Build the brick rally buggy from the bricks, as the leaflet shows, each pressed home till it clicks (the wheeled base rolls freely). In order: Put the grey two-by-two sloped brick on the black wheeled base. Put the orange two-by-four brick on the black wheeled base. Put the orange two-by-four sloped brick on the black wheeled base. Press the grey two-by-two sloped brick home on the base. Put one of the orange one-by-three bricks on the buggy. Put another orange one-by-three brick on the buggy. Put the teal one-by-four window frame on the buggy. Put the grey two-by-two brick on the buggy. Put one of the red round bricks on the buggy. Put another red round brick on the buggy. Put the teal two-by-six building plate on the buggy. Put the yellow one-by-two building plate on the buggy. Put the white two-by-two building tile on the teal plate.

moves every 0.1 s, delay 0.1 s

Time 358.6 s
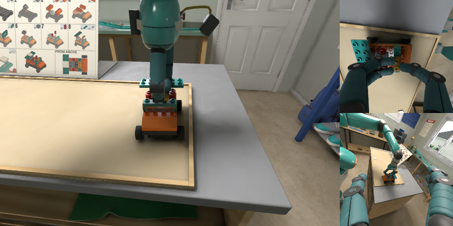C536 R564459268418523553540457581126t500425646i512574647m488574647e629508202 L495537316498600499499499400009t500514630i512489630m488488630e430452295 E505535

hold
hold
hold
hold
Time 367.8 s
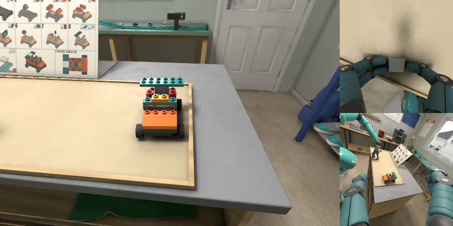C536 R564459268418523553540457581126t500425646i512574647m488574647e629508202 L392557305500600500592500539038t500528630i512473631m488473630e368455251 E505535

Li500505500
Lt500497500i500505500m500505500
Lt500503500i500501500m500505500
Lt500502500m500501500
Lt500501499i500501499
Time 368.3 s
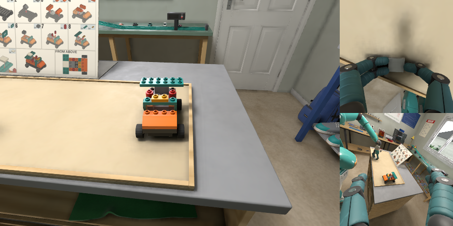C536 R564459268418523553540457581126t500425646i512574647m488574647e629508202 L392557305500600500592500539028t500524630i512478631m488479631e368455251 E505535

hold
Lt500498499i500503499m500502499
hold
hold
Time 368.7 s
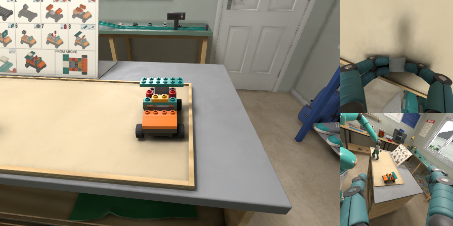C536 R564459268418523553540458581126t500425646i512574647m488574647e629508202 L392557305500600500592500539028t500524629i512479630m488479630e368455251 E505535

L500496500t500498500m500501500
L500491500
L501479501501500501500m500501500
L504468501503499502500i500502500m500501500
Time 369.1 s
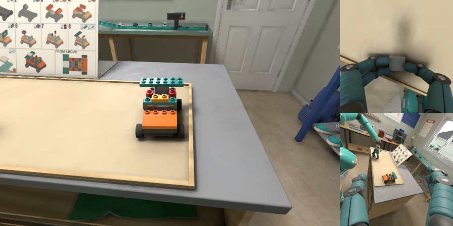C536 R564459268418523553540458581126t500425646i512574647m488574647e629508202 L392554305500600500592500539026t500523629i512480630m488480630e367454251 E505535

L514464503509496503500
L526467505515492504500t500498499m500501500
L536475508518488503500m500501500
L544482512519485500500
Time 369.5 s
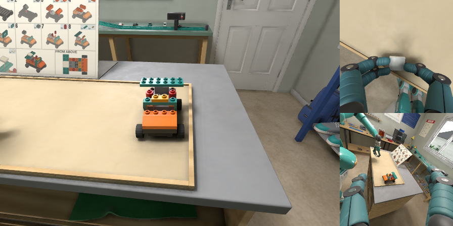C536 R564459268418523553540457581126t500425646i512574647m488574647e629508202 L400540308494599516589498546024t500522629i512481631m488481630e366448245 E505535

L549488519518484496500i500502500m500501500
L550491526516485493500t500499500m500501500e514507531
L541495523512488492500t500496501i500505500m500504500
L521498511506494495500t500495501m500504501
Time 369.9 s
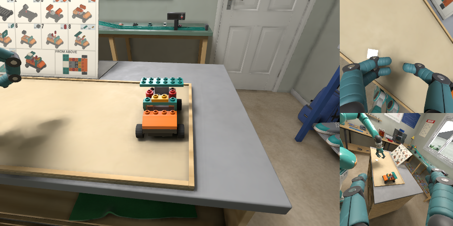C536 R564459268418523553540458581126t500425646i512574647m488574647e629508202 L422535318494592540574478563020t500520629i512484630m488483630e371451256 E505535

Li500505501m500504501
Lt500496500i500505500m500504500
L500500500t500496500i500505500m500505500
Li500505500m500505500
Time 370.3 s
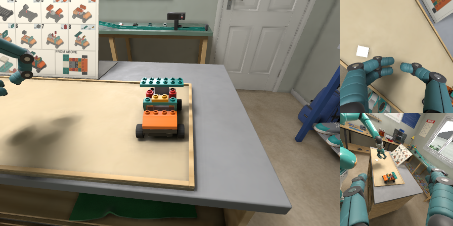C536 R564459268418523553540457581126t500425646i512574647m488574647e629509202 L423535319494591541573476564009t500515629i512490631m488488631e371451257 E505535

Lt500496500i500505500m500505500
Lt500496500i500505500m500505500
Lt500496500m500505500
L498499499t500496500
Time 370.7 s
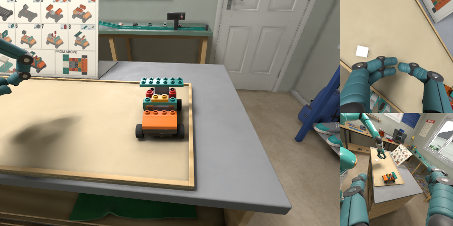C536 R564459268418523553540457581126t500425646i512574647m488574647e629509202 L424535319494591541573476564000t500511630i512495631m488493631e371451257 E505535

L495495498497501500500t500495500
L487492494494503501500t500500499
L471495487491507503500t500499499i500502499m500502499
L459502482488510504500t500500499i500501499m500501499
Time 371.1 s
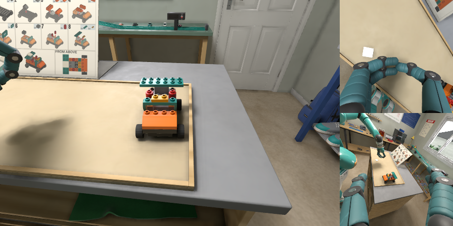C536 R564459268418523553540458581126t500425646i512574647m488574647e629508202 L419532317495593536576481562000t500508629i512496631m488496631e370449254 E505535

L459512482483511503500t500506500i500493500m500493500
L467520486480509500500t500517501i500483501m500483501
L480528492480506497500t500521501i500479501m500478501
L491531497483503496500i500483500
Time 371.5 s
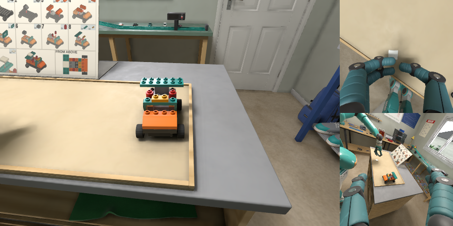C536 R564459268418523553540457581126t500425646i512574647m488574647e629509202 L404538309497599512584496554014t500518630i512487631m488487631e367448247 E505535

L497528499t500509500i500488500m500488500
L499520500497501500500
L500511500
L500505500
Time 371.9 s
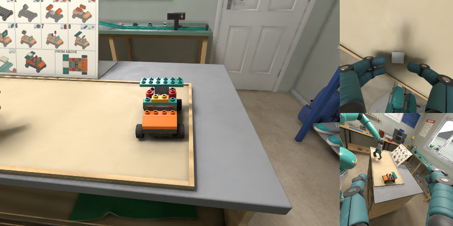C536 R564459268418523553540457581126t500425646i512574647m488574647e629508202 L402549308500600499585500552042t500530630i512472631m488471631e369454254 E505535

L500502500
hold
hold
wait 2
L501506501
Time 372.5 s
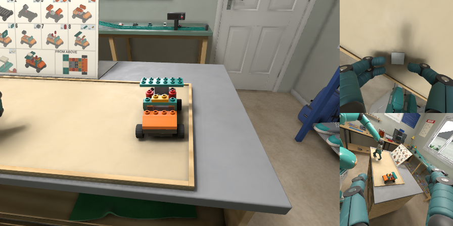C536 R564459268418523553540457581126t500425646i512574647m488574647e629508202 L402550308500600500585500552042t500531630i512471631m488471631e369454254 E505535

L501513501
L501516501e504504508
L500513501501499500500
L500509501
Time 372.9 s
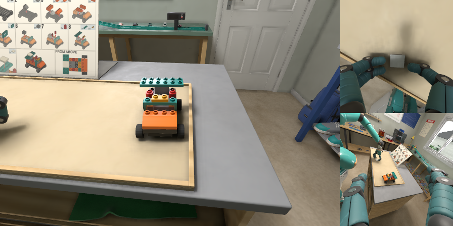C536 R564459268418523553540458581126t500425646i512574647m488574647e629508202 L403555309500600500585500552042t500531630i512471631m488471631e370456257 E505535

L500506499
L500503500
L500501500
hold
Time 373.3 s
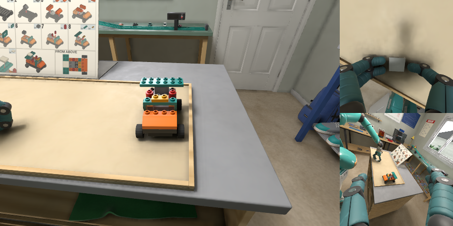C536 R564459268418523553540457581126t500425646i512574647m488574647e629508202 L403557309500600500585500553042t500531630i512471631m488471631e371456257 E505535

Lt500493500i500505500m500505500
hold
Li500505500m500506500
Li500505500m500506500
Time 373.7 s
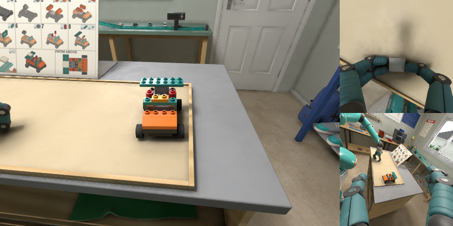C536 R564459268418523553540457581126t500425646i512574647m488574647e629508202 L403557309500600500585500553032t500524630i512476631m488476631e371456257 E505535

Lt500499500i500505500m500506500
Lt500498500i500505500m500506500
Lt500502499i500501499m500501499
Lt500500499i500501499m500501499
hold
Lt500497499i500502499m500502499
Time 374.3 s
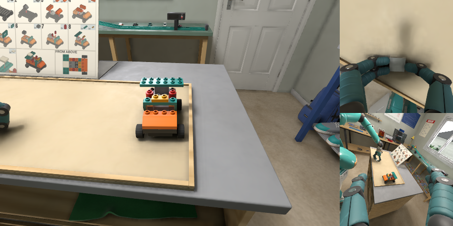C536 R564459268418523553540458581126t500425646i512574647m488574647e629508202 L403557309500600500585500553028t500525630i512480630m488480631e370456257 E505535

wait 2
L500497500i500502500
L500492500
L501479501501500501500m500502500
L504468501503499501500
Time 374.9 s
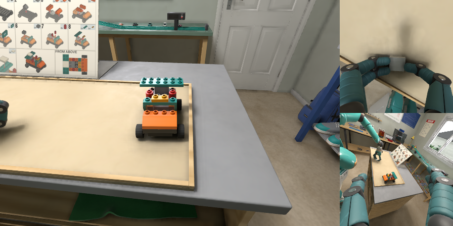C536 R564459268418523553540458581126t500425646i512574647m488574647e629508202 L403554309500600501585500553026t500523629i512481630m488481630e370456256 E505535

L513465502509496502500m500503500
L522467504515493503500i500502499m500503499
L532474507518490502500
L538482509518488499500
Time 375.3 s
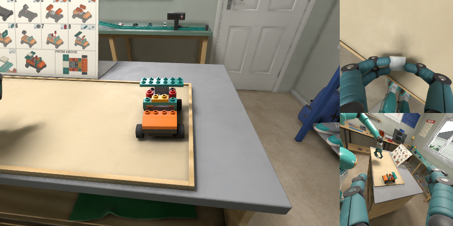C536 R564459268418523553540457581126t500425646i512574647m488574647e629509202 L412539311495598520579492560025t500524629i512481630m488481631e369449252 E505535

L542488516518488496500
L544491522518487493500e513507524
L547494525516487490500e516510528
L549495526515488488500e518515529
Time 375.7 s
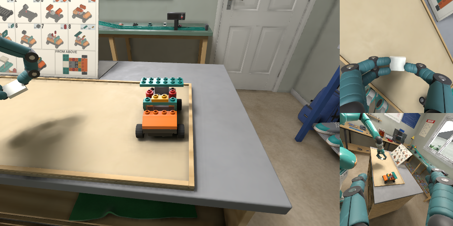C536 R564459268418523553540458581126t500425646i512574647m488574647e629508202 L428535319496591541567472568025t500524630i512481630m488481631e372451258 E505535

L551497522514489486500e519519528
L553499518512489483500e522522528
L556498513510489481500e522524526
L556498507507489480500e524525524
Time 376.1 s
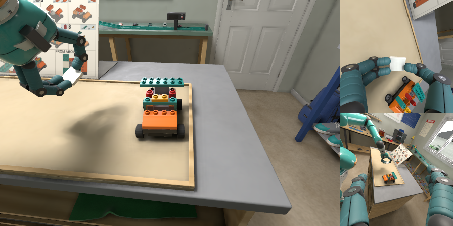C536 R564459268418523553540458581126t500425646i512574647m488574647e629508202 L451533329506581558546446570025t500524630i512481630m488481631e381459271 E505535

L552498499498489483500e526518522
L546500493488489487500e529509522
L541499499482490491500
L537501507480491495500
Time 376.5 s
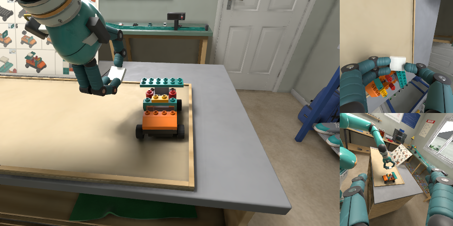C536 R564459268418523553540457581126t500425646i512574647m488574647e629509202 L473533329515583554521444580025t500524630i512481630m488481631e392467281 E505535

L533500510480492499500
L529500509479491502500
L525501508480492504500
L522501507481493505500
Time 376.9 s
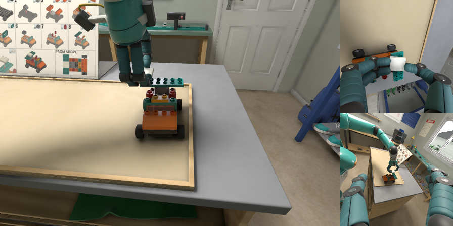C536 R564459268418523553540458581126t500425646i512574647m488574647e629509202 L487533332510596528508472596025t500524630i512481630m488481631e409467290 E505535

L516502506484494505500
L512502504487495505500
L508503503490497505500
L505503502493499503500
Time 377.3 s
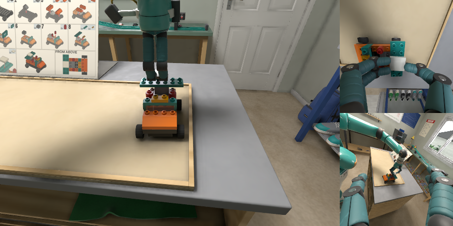C536 R564459268418523553540458581126t500425646i512574647m488574647e629509202 L494534334502600505501495600025t500524630i512481630m488481631e426468295 E505535

L502503501497500502500
L500502501499500501500
L500501500
hold
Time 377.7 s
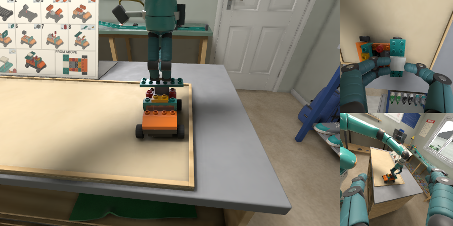C536 R564459268418523553540457581126t500425646i512574647m488574647e629509202 L494535334499600500501500600025t500524630i512481630m488481631e432469296 E505535

hold
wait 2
L499502500500499499500
L499504500499498498500
L499504500
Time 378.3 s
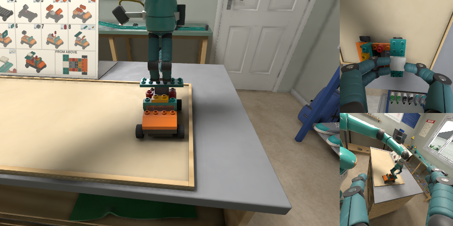C536 R564459268418523553540457581126t500425646i512574647m488574647e629509202 L494536334500600500500500600025t500524630i512481630m488481631e431469296 E505535

hold
L501501500
L501501500
L500501500
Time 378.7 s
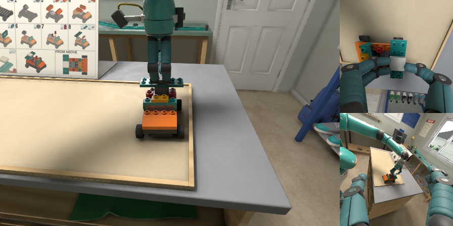C536 R564459268418523553540457581126t500425646i512574647m488574647e629509202 L494537334501600500499500600025t500524630i512481630m488481631e431470296 E505535

L498501500
L499501500
L500502500
hold
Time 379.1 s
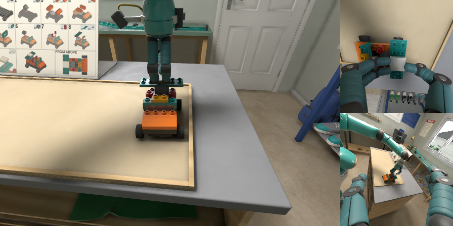C536 R564459268418523553540457581126t500425646i512574647m488574647e629509202 L494537334501600500499500600025t500524630i512481630m488481631e431470296 E505535

hold
hold
L500504500
L500506500
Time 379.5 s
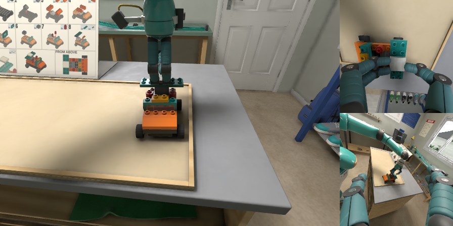C536 R564459268418523553540458581126t500425646i512574647m488574647e629509202 L494537334501600500499500600025t500524629i512481630m488482630e431470296 E505535

L500506500
L500507499
hold
L500506500
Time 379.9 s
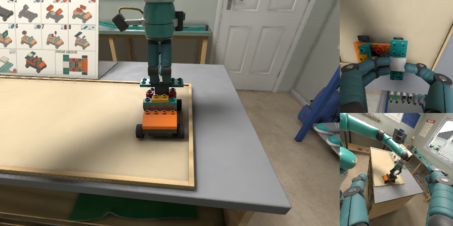C536 R564459268418523553540458581126t500425646i512574647m488574647e629509202 L494538334501600500499500600026t500524629i512482629m488482630e431470296 E505535

L500507500
hold
hold
L500504499
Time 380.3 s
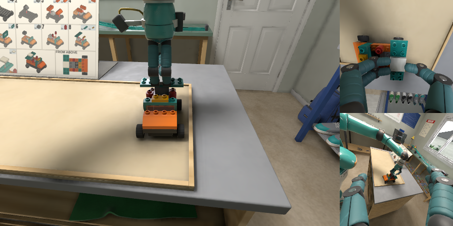C536 R564459268418523553540457581126t500425646i512574647m488574647e629509202 L494538334502600500499500600026t500524629i512482629m488482630e431471296 E505535

L500501500
L500501500t500499500m500501500
L500501500t500501500i500499500m500499500
Lt500503500i500498500m500498500
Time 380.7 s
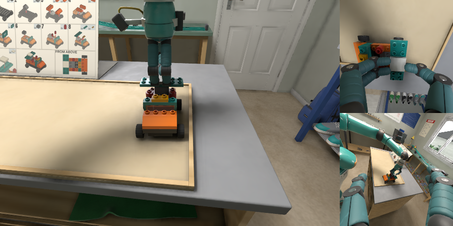C536 R564459268418523553540458581126t500425646i512574647m488574647e629509202 L494538334501600500499500600026t500524629i512482630m488482630e431470296 E505535

Lt500504500i500496500m500496500
Lt500505500i500495500m500495500
Lt500503500i500494500m500493500
Li500495501
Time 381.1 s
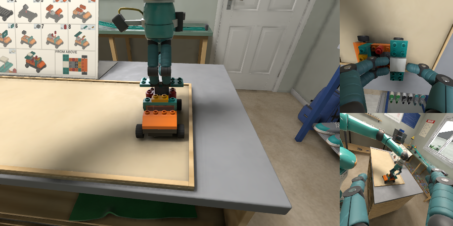C536 R564459268418523553540457581126t500425646i512574647m488574647e629509202 L494538334501600500499501600034t500529629i512477630m488478630e431470295 E505535

Lt500500501i500496501m500496501
hold
hold
Lt500499500
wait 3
L500491500
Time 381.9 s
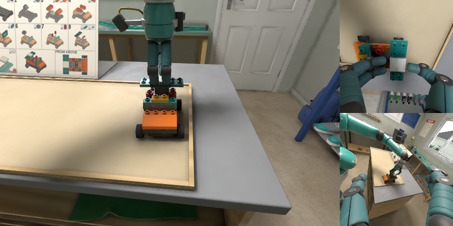C536 R564459268418523553540457581126t500425646i512574647m488574647e629509202 L494538334501600500499500600039t500529629i512473631m488473631e431470295 E505535

L500480500501500500500
L498461500505500498500
L494448500511499495500t500504500i500496500m500496500
L485449501520497492500t500508505i500487510m500487510
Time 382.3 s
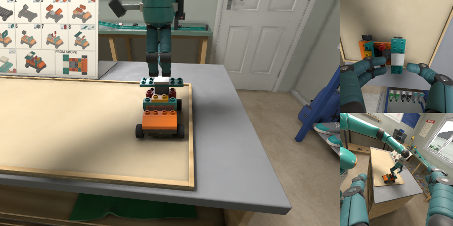C536 R564459268418523553540458581126t500425646i512574647m488574647e629509202 L494529334502600503499497600039t500529629i512473631m488473631e429466295 E505535

L477462501526495491500t500512513i500485515m500485515
L462472503521492493500t500512513
L450481507512489496500
L450491508511489496500
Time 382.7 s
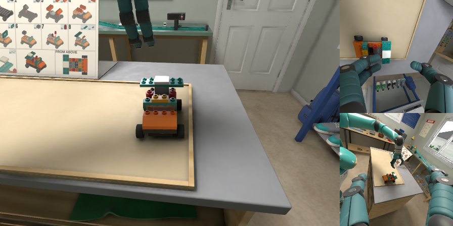C536 R564459268418523553540457581126t500425646i512574647m488574647e629509202 L484511336511593535489466594066t500540641i512458644m488458644e408456289 E505535

L457499506514491495500t500501501
L469504503514494494500
L480505502511496495500
L490505501
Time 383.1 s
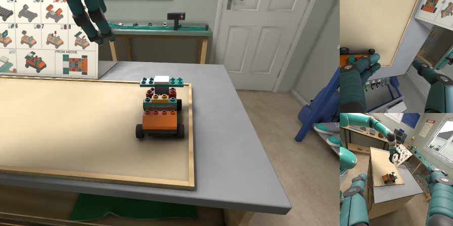C536 R564459268418523553540457581126t500425646i512574647m488574647e629509202 L465509338511584553474451583070t500544644i512457645m488457646e390456279 E505535

L497505501502500499500
hold
hold
hold
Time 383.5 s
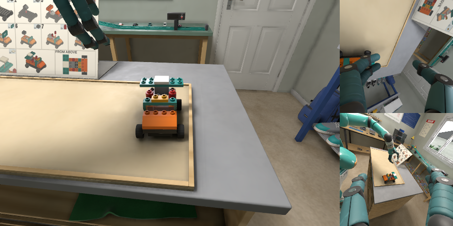C536 R564459268418523553540457581126t500425646i512574647m488574647e629509202 L462511339513581558472447580070t500544644i512457645m488457646e387458276 E505535

hold
hold
hold
hold
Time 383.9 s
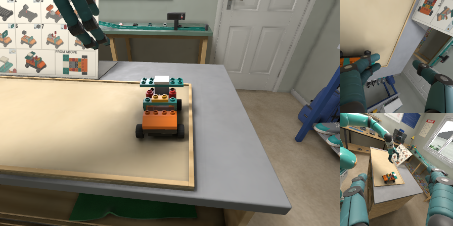C536 R564459268418523553540457581126t500425646i512574647m488574647e629509202 L462511339513581558472447580070t500544644i512457645m488457646e387458276 E505535

hold
hold
hold
